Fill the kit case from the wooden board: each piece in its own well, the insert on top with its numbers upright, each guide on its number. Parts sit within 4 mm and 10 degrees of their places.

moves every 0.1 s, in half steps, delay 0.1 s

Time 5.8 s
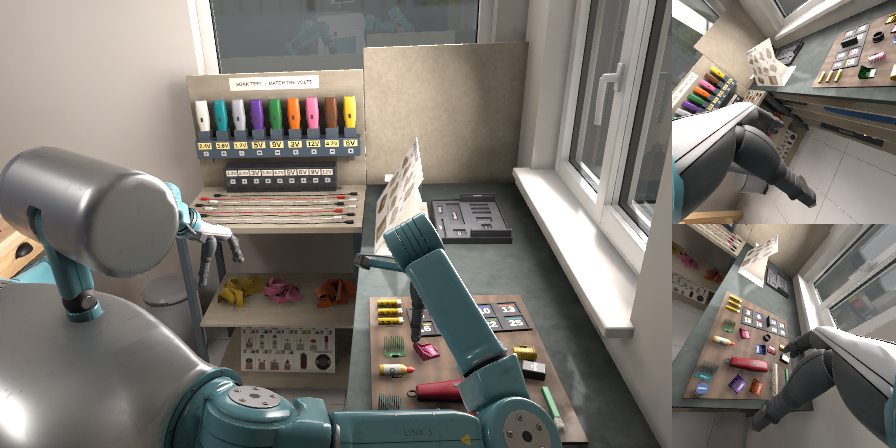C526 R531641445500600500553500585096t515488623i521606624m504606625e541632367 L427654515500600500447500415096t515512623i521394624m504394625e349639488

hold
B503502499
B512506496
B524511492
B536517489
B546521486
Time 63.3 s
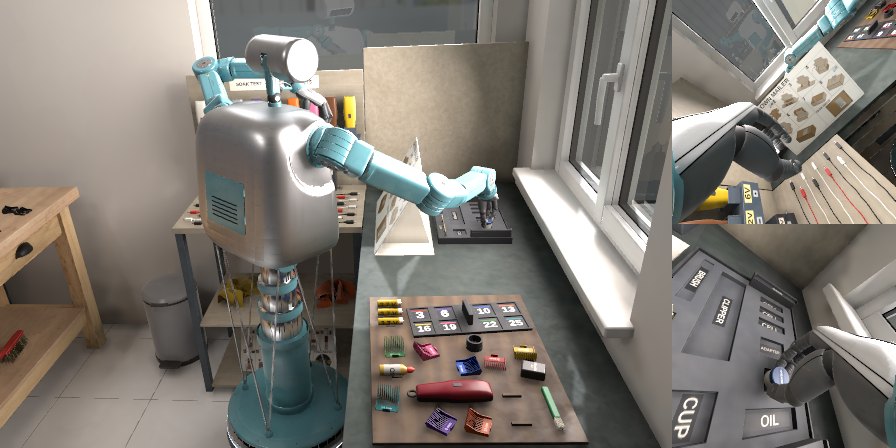C526 R617711677501600499557500582025t515525624i521565625m504565625e559652602 L475633721500600500401500515030t515475625i521431625m504431625e382588745

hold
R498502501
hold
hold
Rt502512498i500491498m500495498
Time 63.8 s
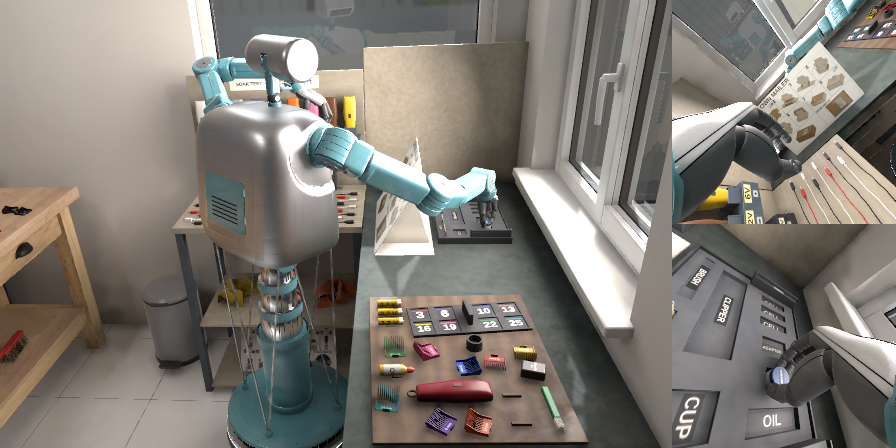C526 R617712677501600499557500582025t515525624i521565625m504565625e559653602 L475633721500600500401500515030t515475625i521431625m504431625e382588745

Rt502509498i500493498m500496498
Rt500503500i500498500m500499500
Rt499500500i500501500m500501501
Rt499499500i500502500m500502501
Rt500499500i500502500m500502500
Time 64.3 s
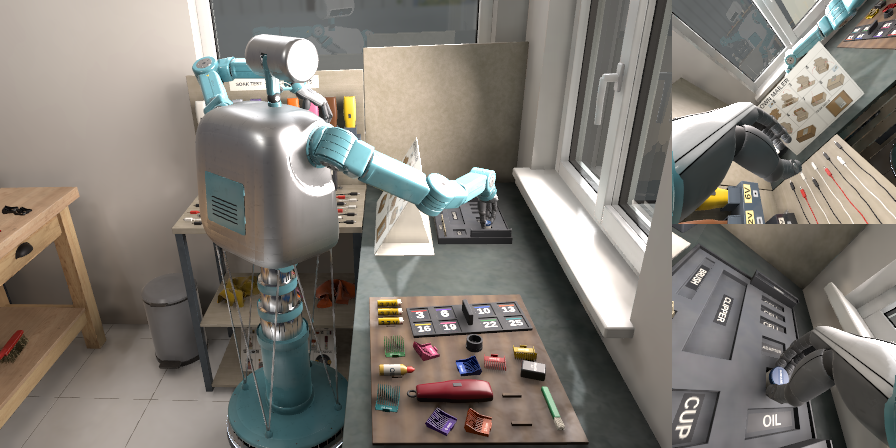C526 R617712677501600499557500582028t515524625i521567625m504566626e559653602 L475633721500600500401500515030t515475625i521431625m504431625e382588745

Rt500498500i499502500m500503500
hold
Rt500499500i500502500m500503500
Rt500501500
Ri500502500
hold
Ri500501500
hold
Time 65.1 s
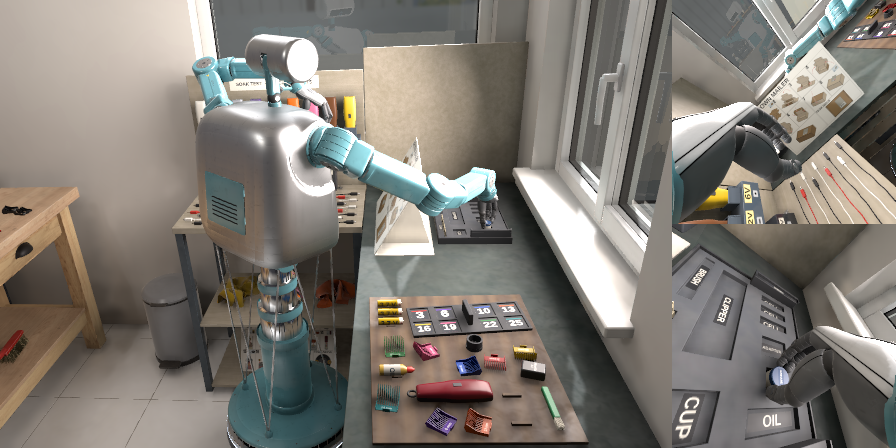C526 R617712677501600499557500582033t515523625i521571625m504571626e559653602 L475633721500600500401500515030t515475625i521431625m504431625e382588745

hold
R499476496
R498450488500502500500t501498500i500502500m500502500
R491430463500506500500t500493500i500507500m500507500
R481426437501510502500
R475438413501514502500t500495500
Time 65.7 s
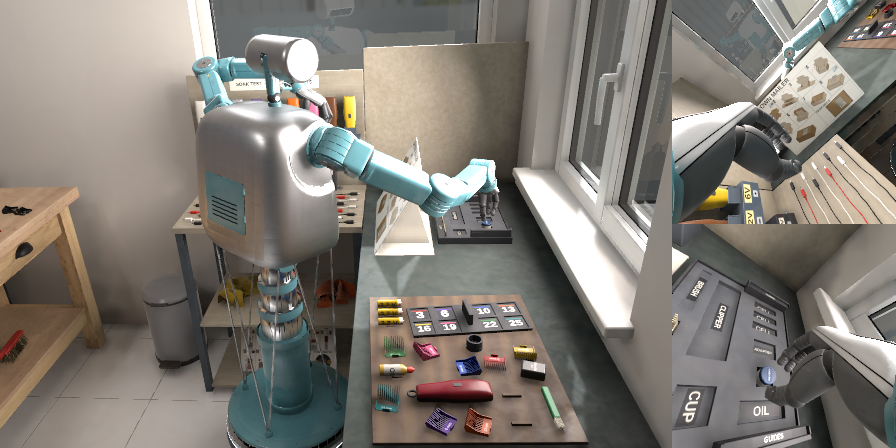C526 R615699670501600499560500580043t515518625i521576625m504576626e561649590 L475633721500600500401500515030t515475625i521431625m504431625e382588745

R472454399501516502500e497464384
R470468392500518500500
R469474390499518503500
R466476389499516503500
R468476388501514502500
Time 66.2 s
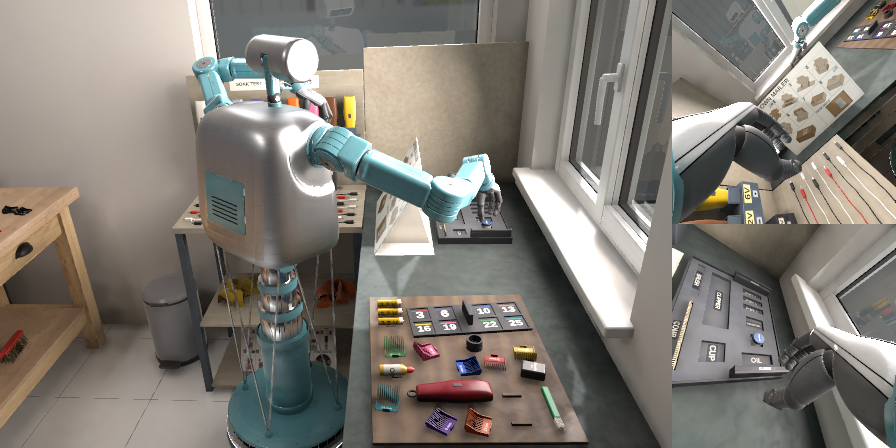C526 R608691645501600499571500571046t515516625i521578625m504578626e559641566 L475633721500600500401500515030t515475625i521431625m504431625e382588745

R469478390500514500500
R467480391499512503500
R465482391499510503500
R467482391501510502500e456358473
R468484388501510502500
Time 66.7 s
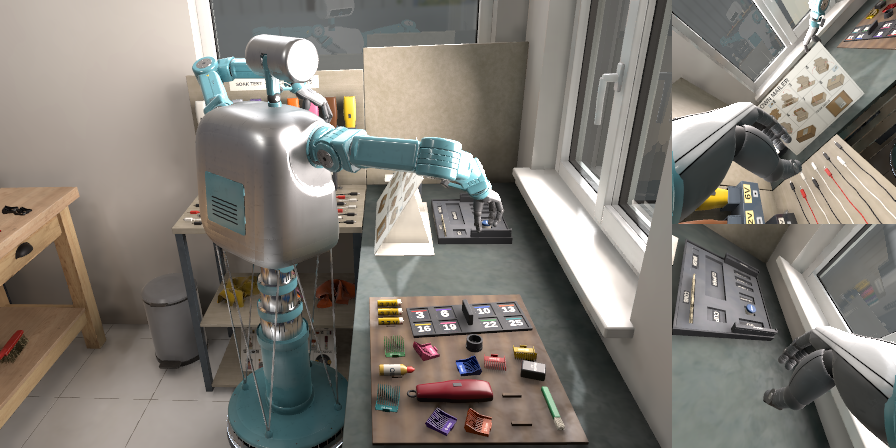C526 R599685614501600499579500562046t515516625i521578625m504578626e548600545 L475633721500600500401500515030t515475625i521431625m504431625e382588745

R468488386500508500500
R466492387
R466494389499502503500
R466498389499502503500
R466502389
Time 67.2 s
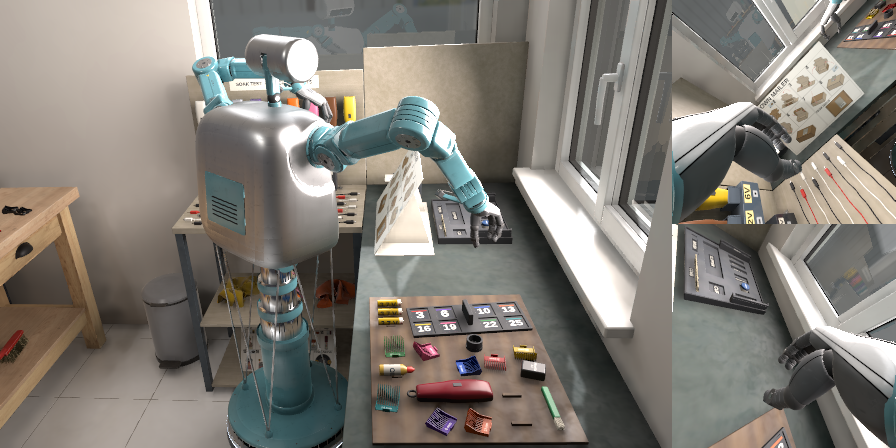C526 R591683587501600500581500559046t515516625i521578625m504578626e536584540 L475633721500600500401500515030t515475625i521431625m504431625e382588745

R464506388500496500500
R464510388500492500500
R465514391498490501500
R466520393499486503500
R466528393499482503500
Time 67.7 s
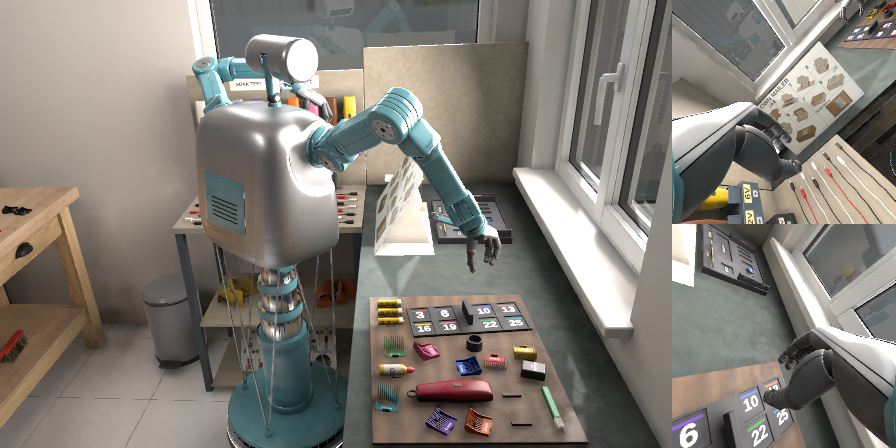C526 R582686555501600500577500564046t515516625i521578625m504578626e525578536 L475633721500600500401500515030t515475625i521431625m504431625e382588745

R464534394500476500500
R466544400500470500500
R467550401501466502500
R470550405499470503500
R473548408498478501500
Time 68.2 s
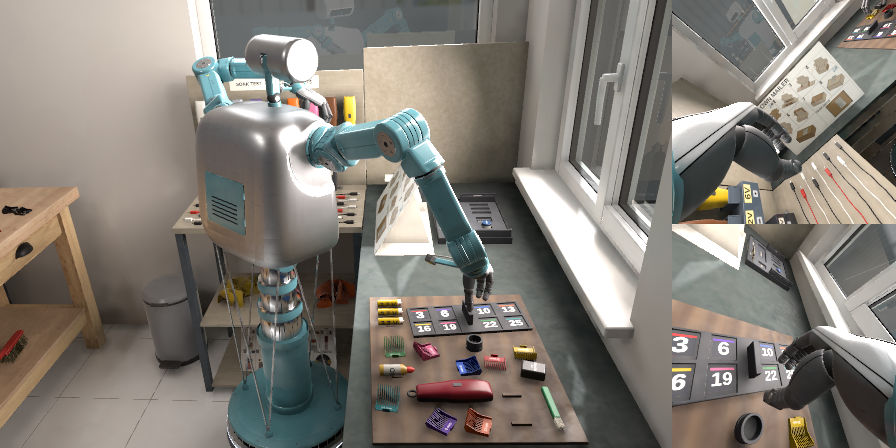C526 R573696531500600500559500580046t515516625i521578625m504578626e529588533 L475633721500600500401500515030t515475625i521431625m504431625e382588745

R483548434500488500500
R492546465
R498530488498500501500
hold
R499502498498500501500
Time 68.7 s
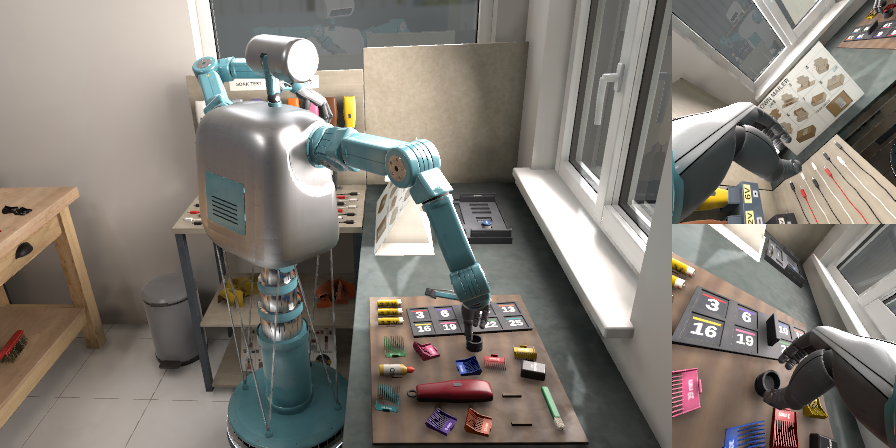C526 R570706519500600500553500585046t515516625i521578625m504578626e534604532 L475633721500600500401500515030t515475625i521431625m504431625e382588745

hold
hold
R503514501
R502528499
R503534501
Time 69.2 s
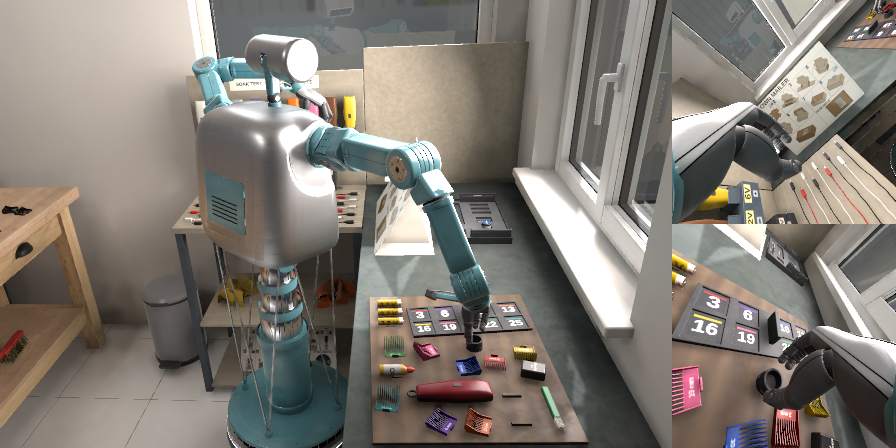C526 R570708519500600500553500585046t515516625i521578625m504578626e535605532 L475633721500600500401500515030t515475625i521431625m504431625e382588745

R502530499
R500518500
hold
hold
Rt500505500i500497500m500497500
Rt500507500i500495500m500494500
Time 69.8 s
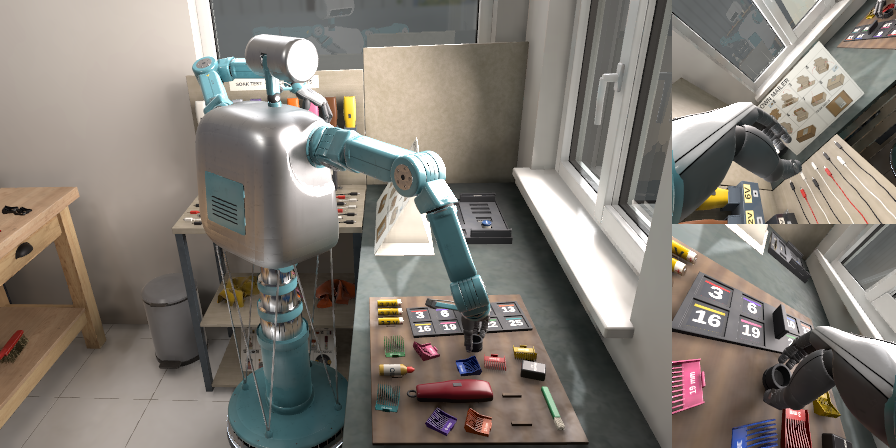C526 R571713519500600500553500585045t515517625i521577625m504577626e538610534 L475633721500600500401500515030t515475625i521431625m504431625e382588745

Ri500495500
Rt500505500i500495500m500494500
Rt500505500i500495500m500494500
Rt500500499i500495500m500499500
Rt500503499i500499500m500498499
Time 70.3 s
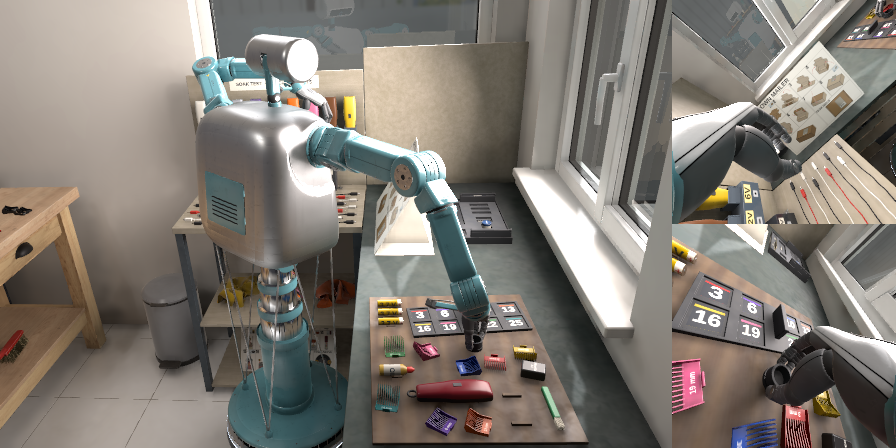C526 R571713519500600500553500585033t515522625i521570626m504570626e538610534 L475633721500600500401500515030t515475625i521431625m504431625e382588745

Rt501508498i500497499m500497498
Rt501514497i500494498m500495498
Rt501515497i500492498
hold
hold
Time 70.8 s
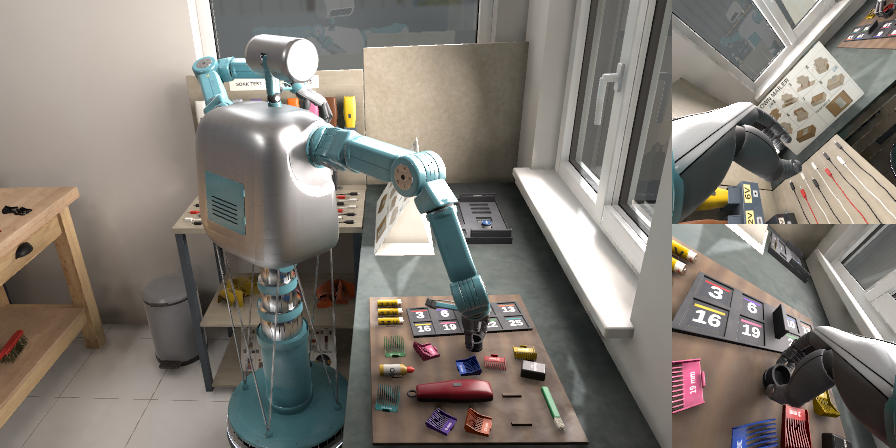C526 R571713519500600500553500585030t515524624i521569625m504570625e538610534 L475633721500600500401500515030t515475625i521431625m504431625e382588745

hold
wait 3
R500476500
R502450499500498500500
R518426496500492500500
R538418495500484500500
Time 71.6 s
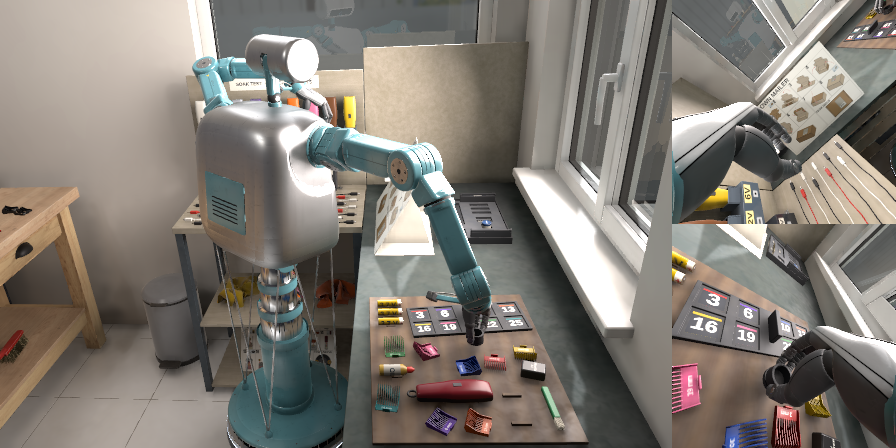C526 R572704519500600500551500586030t515524624i521569625m504570625e535603533 L475632721500600500401500515030t515475625i521431625m504431625e382588745

R561442491500476500500
R573474491502470499500
R582494503502466499500
R584496527500468500500
R580498552500470500500
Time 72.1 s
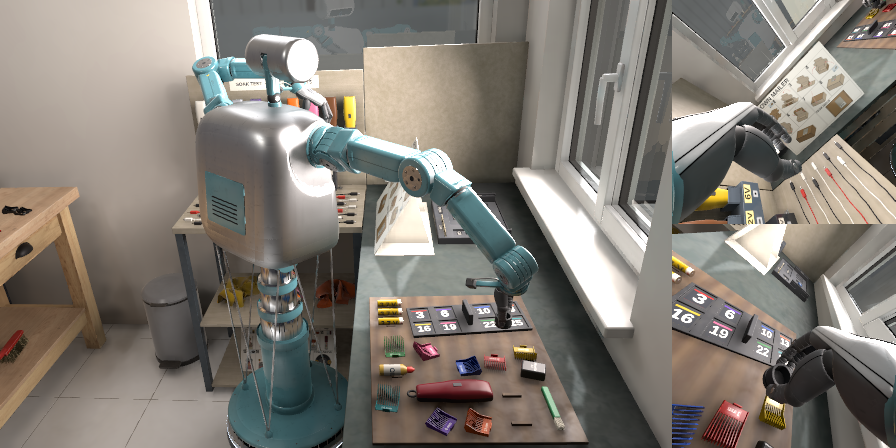C526 R591695519500600500527500596030t515524624i521569625m504570625e545615539 L475632720500600500401500515030t515475625i521431625m504431625e382588745

R567500567500476500500
R558504579500480500500
R551500588499484498500
R546500598499486498500
R542498604499488498500
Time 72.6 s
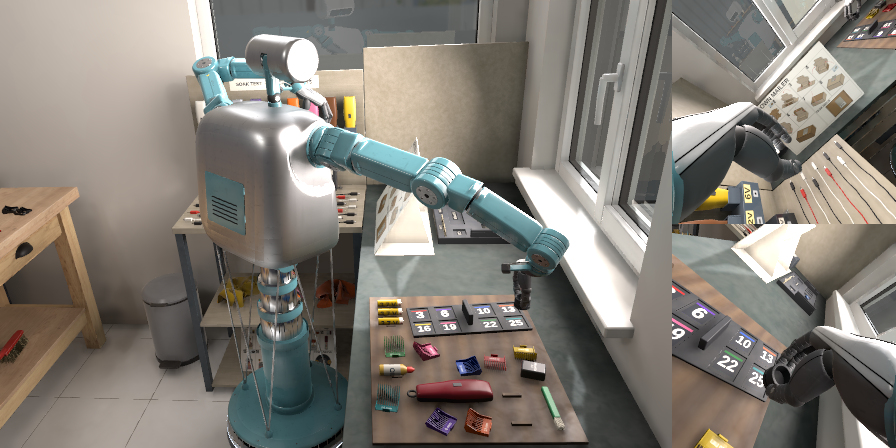C526 R604696538499600500510500599030t515524624i521569625m504570625e550621545 L475633721500600500401500515030t515475625i521431625m504431625e382588745

R536500606500490500500
R530498608500492500500
R527498609499492498500
R523500611501494497500
R522500613502496499500
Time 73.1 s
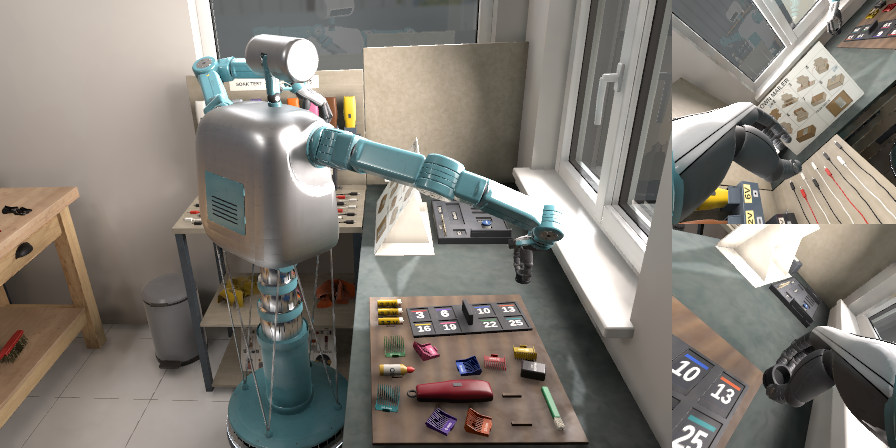C526 R614695570500600500501500600030t515524624i521569625m504570625e553619548 L475633721500600500401500515030t515475625i521431625m504431625e382588745

R519500612500496500500
R517500613500496500500
R515500612
R513500612502498499500
R511500613
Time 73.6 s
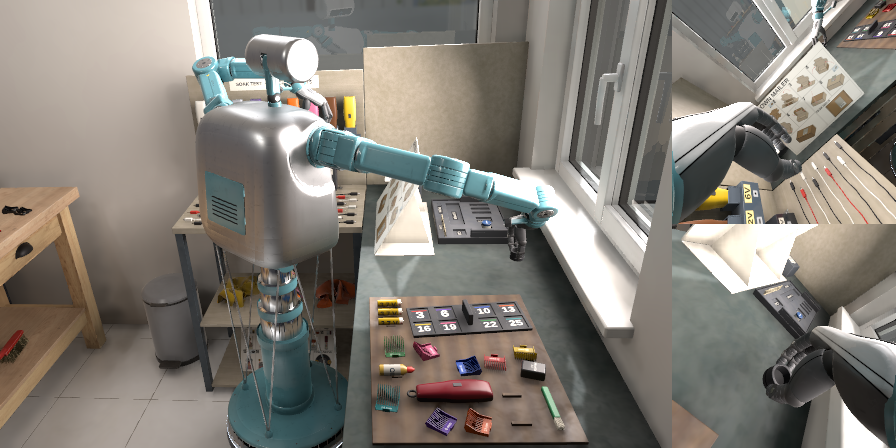C526 R618695600500600500499500600030t515524624i521569625m504570625e559622557 L475633721500600500401500515030t515475625i521431625m504431625e382588745

R509500614
R509500614500500500500
R507500614
R503500614
R501500614
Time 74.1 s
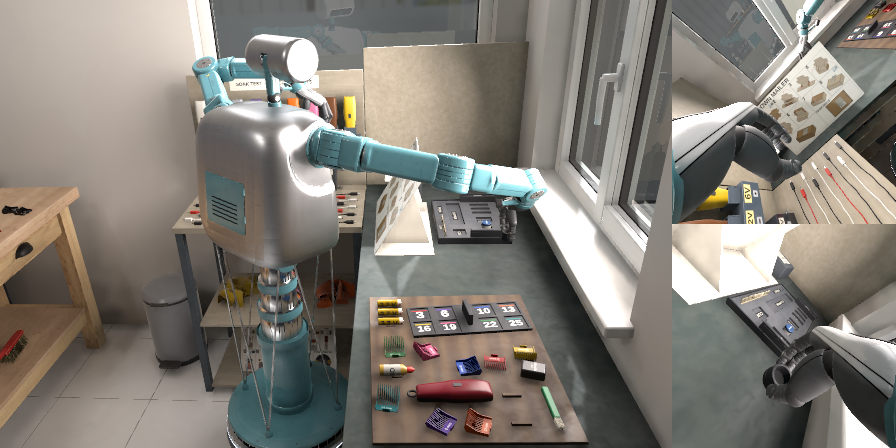C526 R619695630500600500498500600030t515524624i521569625m504570625e565625572 L475633721500600500401500515030t515475625i521431625m504431625e382588745

R498500613
R496500614500502500500
R494500613
R489500612500504500500
R482500610
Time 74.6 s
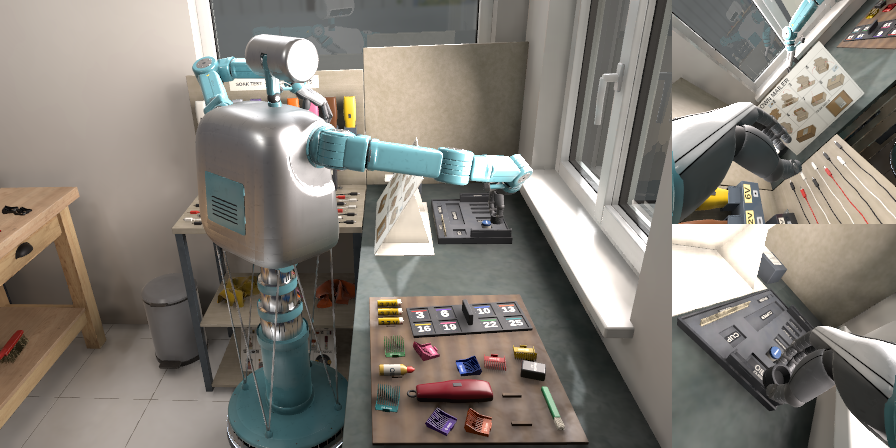C526 R618695660499600499500501600030t515524624i521569625m504570625e568627593 L475633721500600500401500515030t515475625i521431625m504431625e382588745

R476500611501504497500
R459500598501506497500
R437500578500508500500
R424500525500508500500e508464463
R420502467502508499500
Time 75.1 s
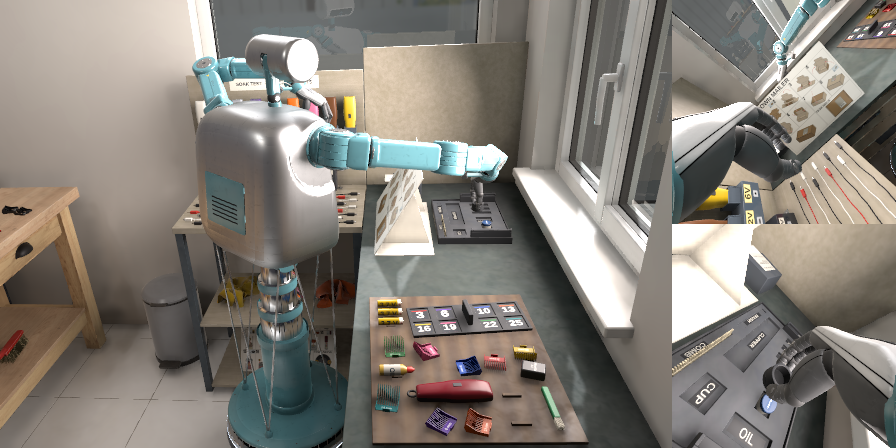C526 R605695681500600499505501600030t515524624i521569625m504570625e569624601 L475633721500600500401500515030t515475625i521431625m504431625e382588745

R427524433
R440550434501504502500
R461562457
R485560482
R497540497
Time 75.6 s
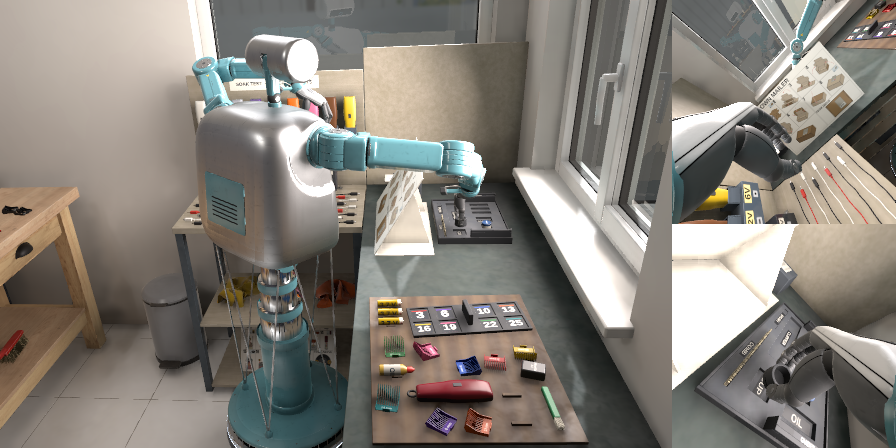C526 R592707668500600500509500600030t515524624i521569625m504570625e568624587 L475633721500600500401500515030t515475625i521431625m504431625e382588745

R500518500
hold
hold
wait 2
R499504498
R499506498498500501500
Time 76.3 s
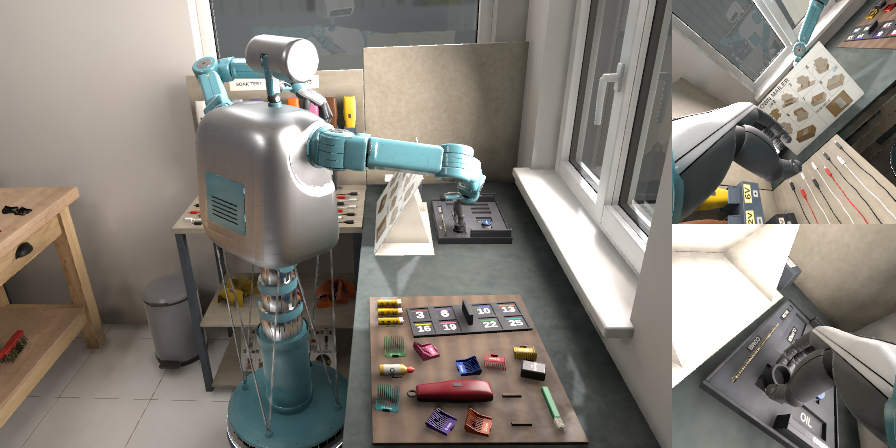C526 R592709668500600500509500600030t515524624i521569625m504570625e568625587 L475633721500600500401500515030t515475625i521431625m504431625e382588745

R499508498t500513497i499492498m501495499
R500508500
R500508500
R500506500
R500506500
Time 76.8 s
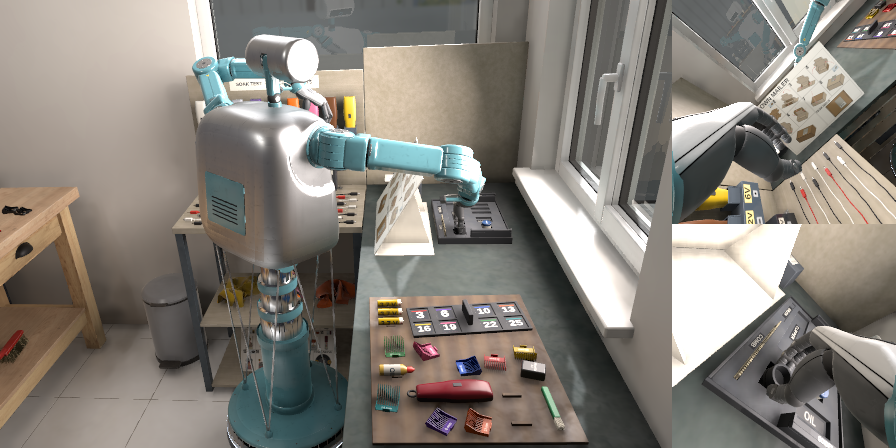C526 R592711668500600499509501600031t515524624i521569625m504570626e568626588 L475633721500600500401500515030t515475625i521431625m504431625e382588745

hold
R500502500
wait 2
Rt501508498i500495499m500496499
Rt500502500i500499500m500499500
Rt500499500i500501500m500501500
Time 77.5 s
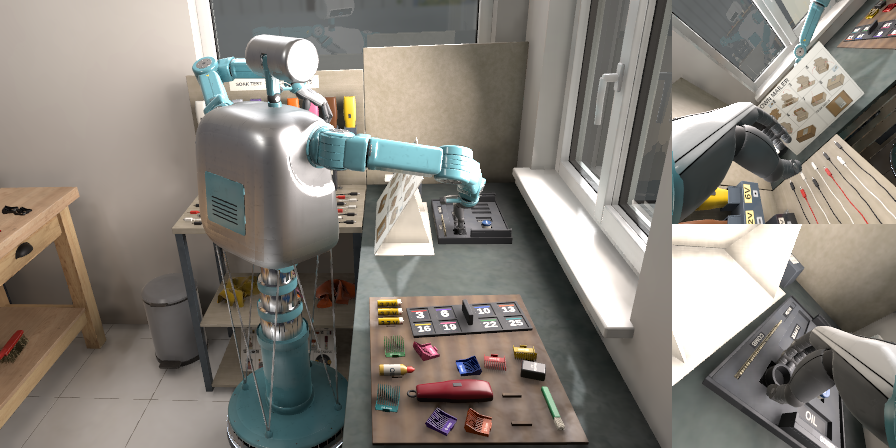C526 R592712668500600499509501600031t515524624i521570625m504570626e568627588 L475633721500600500401500515030t515475625i521431625m504431625e382588745

Rt500499500i500502500m500502500
Rt500499500i500502500m500502500
Rt500498500i500503500m500503500
Ri500502500
Ri500501500
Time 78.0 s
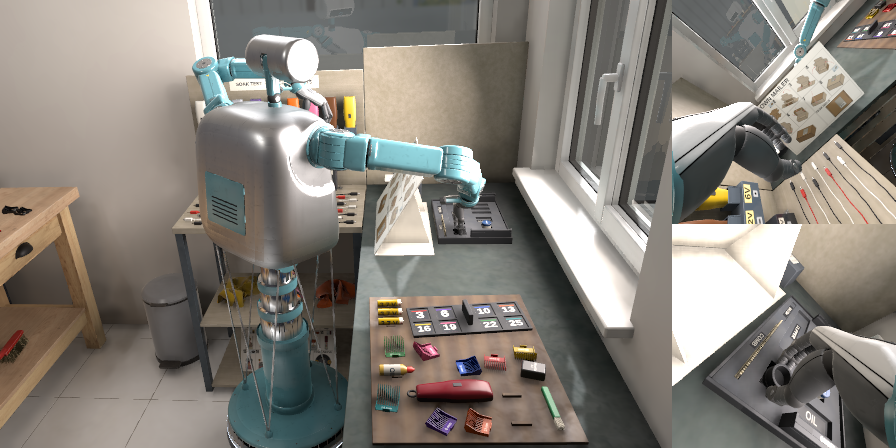C526 R592712668500600499509501600038t514521624i521573625m504574626e568627588 L475633721500600500401500515030t515475625i521431625m504431625e382588745

hold
hold
Rm500499500
Rt501499500
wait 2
R500476500
R495450498500494500500t500497500i500503500m500503499
R474430486500472500500t500492500i500508500m500508499
R449430471501448502500t500491500i500509500m500509500
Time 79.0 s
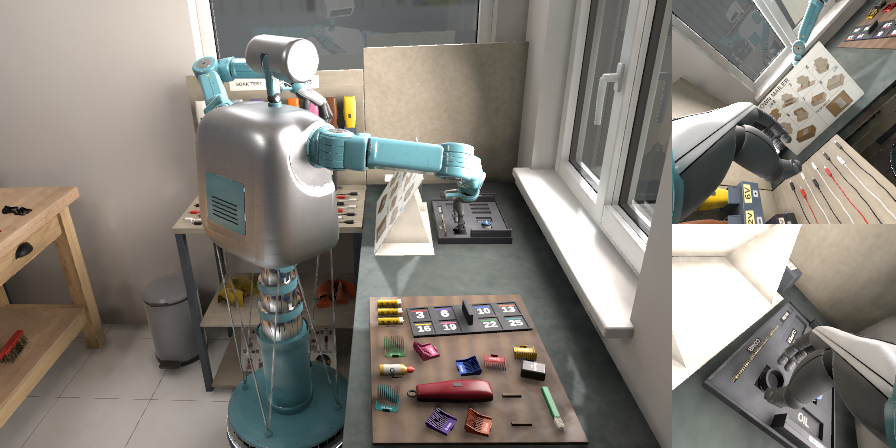C526 R590703667500600499501501600045t515517624i521577625m504577625e568623584 L475633721500600500401500515030t515475625i521431625m504431625e382588745

R435450462501426502500
R436474459500410500500
R458492466500404500500
R485502476501402502500
R507508483499402503500
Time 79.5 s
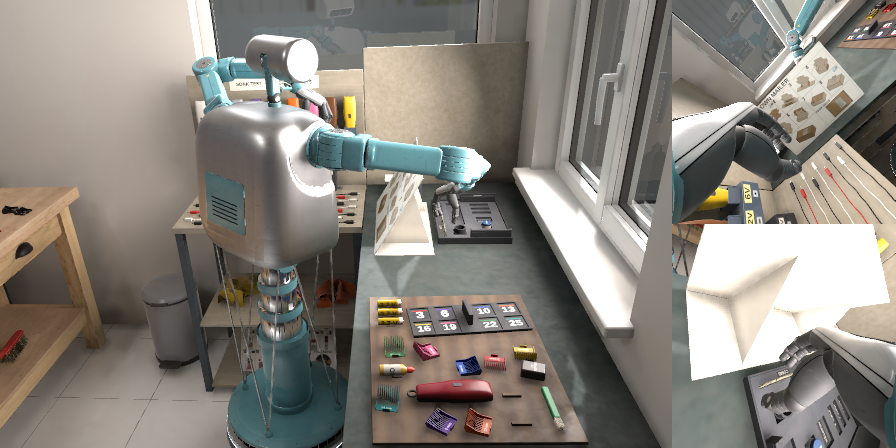C526 R578696658501600499438501578057t515511624i521583625m504583625e567623580 L475633720500600500401500515030t515475625i521431625m504431625e382588745

R519510487499406503500
R523508492499424503500
R519508495498444501500
R512506498500470500500
hold
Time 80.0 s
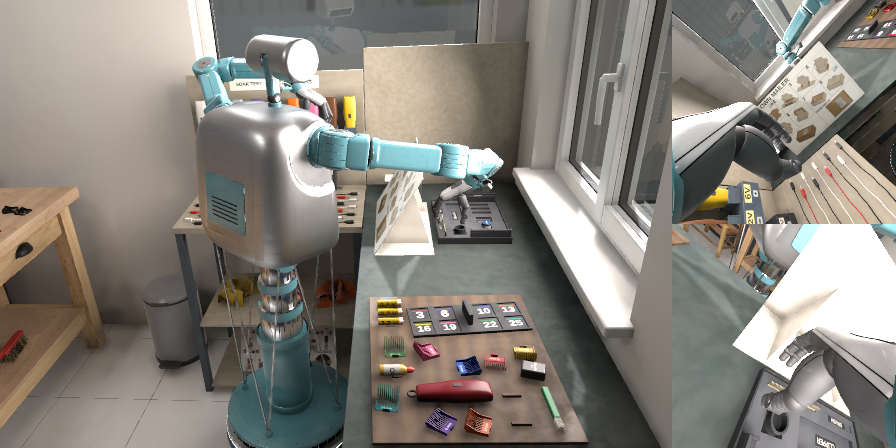C526 R583698656500600500402500521057t515511624i521583625m504583625e568628602 L475633721500600500401500515030t515475625i521431625m504431625e382588745

R502500499
hold
hold
B496499497
B486495488
B472489476
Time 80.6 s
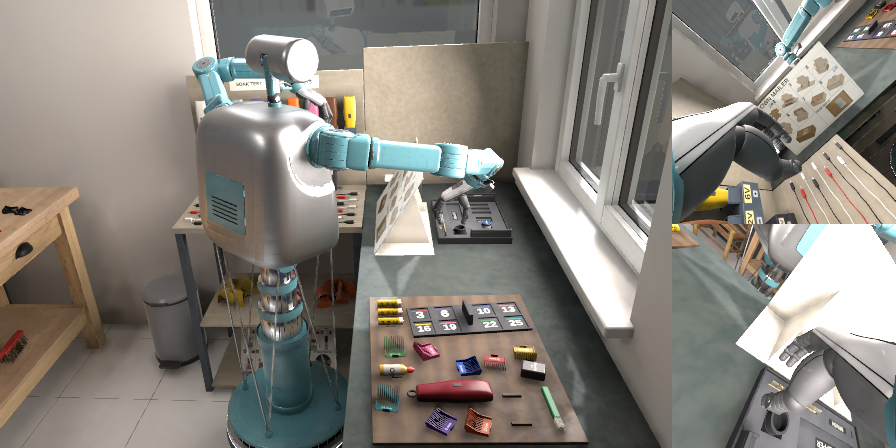C526 R583699654500600500402500521057t515511624i521583625m504583625e566628598 L475633720500600500401500515030t515475625i521431625m504431625e383588743

B459484466
B450482460
B447481457
B451482459
B459485466
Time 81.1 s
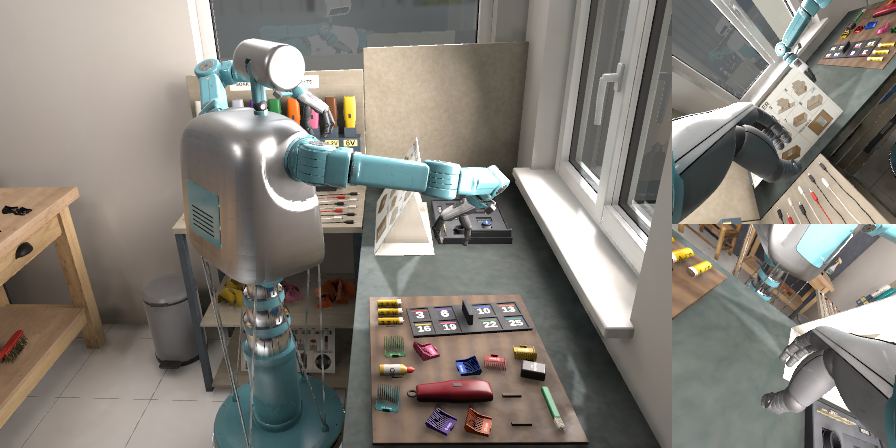C526 R575698615500600500406500533057t515511624i521583625m504583625e553628564 L477632693500600500404500527030t515475625i521431625m504431625e388588730

B471490476
B486495488
B493496493
B487491487
B473483475
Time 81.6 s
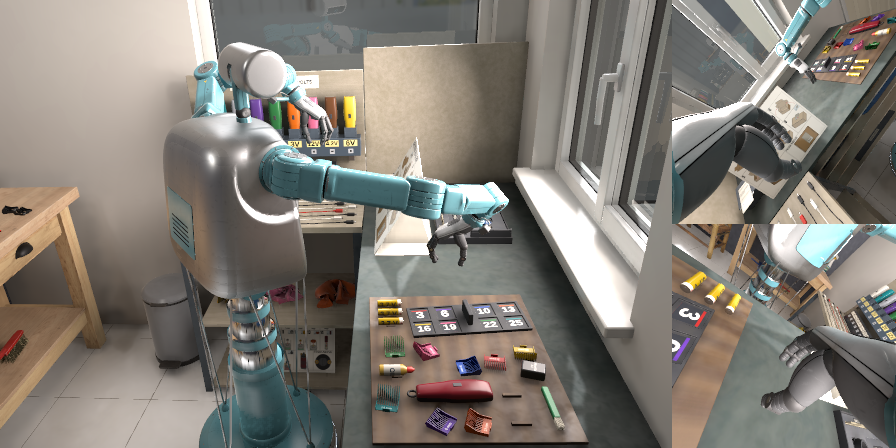C526 R568699590500600500409500541057t515511624i521583625m504583625e541628538 L477633677500600500406500535030t515475625i521431625m504431625e391588718

B460476464
B453471459
B452471458
B457474462
B466479469
